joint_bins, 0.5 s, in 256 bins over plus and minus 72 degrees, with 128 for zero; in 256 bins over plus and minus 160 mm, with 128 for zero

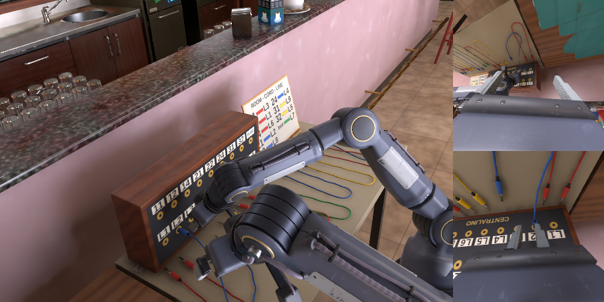R joints -36 52 13 66 -58 61 68, 590 113 116, 57 -3 -82, 5 100 0, 26. L joints -21 -28 -17 91 -10 83 -32, 312 332 326, 53 -28 -80, 47 88 0, 110. Torso joints 325. Base. Camera 3 719 832, 53 -68 -51, -81 -57 -8

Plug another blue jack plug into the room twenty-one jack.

125 120 117 157 122 121 161 60 128 128 128 128 128 128 128 255 128 128 128 128
